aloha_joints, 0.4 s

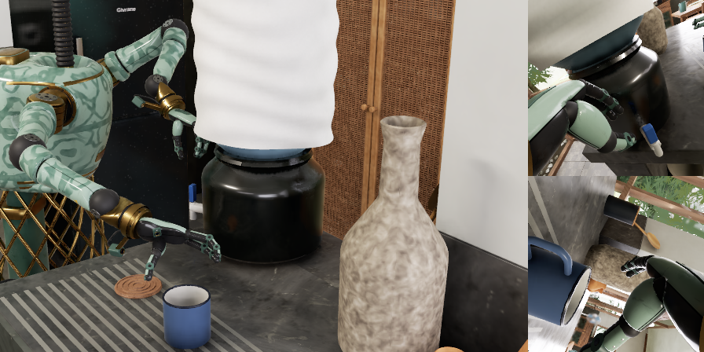R joints 79 80 84 61 -55 1 -94, 481 -590 126, 46 -77 -45, 88 44 15, 81, tips 13 -22 97, 18 100 97, 3 101 98. L joints 124 13 65 123 44 49 -52, 374 -88 167, 10 -43 -90, -93 27 -24, 30, tips 13 -18 104, 18 -61 105, 3 -61 105. Torso joints 709. Camera 784 -1769 735, -13 93 -34, 99 14 1
[2.157, 0.232, 1.135, 2.144, 0.764, 0.856, -0.901, 0.37, 0.013, -0.018, 0.104, 0.018, -0.061, 0.105, 0.003, -0.061, 0.105, 1.371, 1.404, 1.460, 1.061, -0.962, 0.018, -1.636, 1.00, 0.013, -0.022, 0.097, 0.018, 0.100, 0.097, 0.003, 0.101, 0.098, 0.709]

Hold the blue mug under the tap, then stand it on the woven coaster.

[2.057, 0.223, 1.138, 2.112, 0.654, 0.865, -0.887, 0.38, 0.013, -0.018, 0.105, 0.018, -0.061, 0.105, 0.004, -0.061, 0.105, 1.606, 1.378, 1.067, 1.185, -0.503, 0.290, -2.081, 1.00, 0.013, -0.022, 0.097, 0.018, 0.100, 0.097, 0.003, 0.101, 0.099, 0.708]
